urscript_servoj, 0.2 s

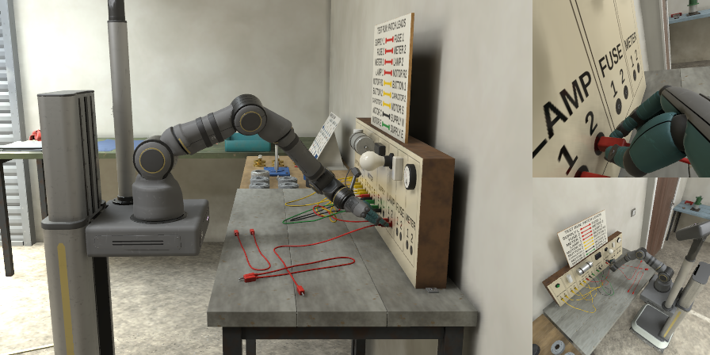R joints 0 59 22 82 74 -65 19, 662 7 79, 84 -7 -54, -8 -100 0, 0, tips 10 31 103, 13 49 106, 5 34 54. Torso joints 562. Base. Camera 327 -1383 499, 1 98 -21, 100 -1 0
servoj([0.0062, 1.0287, 0.3894, 1.4393, 1.2829, -1.1260, 0.3360])
rq_move(255)
set_thumb([0.010, 0.031, 0.103])
set_index([0.013, 0.049, 0.106])
set_middle([0.005, 0.034, 0.054])
set_torso([0.562])
set_base([0.000, 0.000, 0.0000])

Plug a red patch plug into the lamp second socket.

servoj([0.0110, 1.0163, 0.3873, 1.4658, 1.2714, -1.1203, 0.3543])
rq_move(253)
set_thumb([0.017, 0.060, 0.088])
set_index([0.019, 0.018, 0.088])
set_middle([0.004, 0.034, 0.054])
set_base([0.000, 0.000, 0.0001])
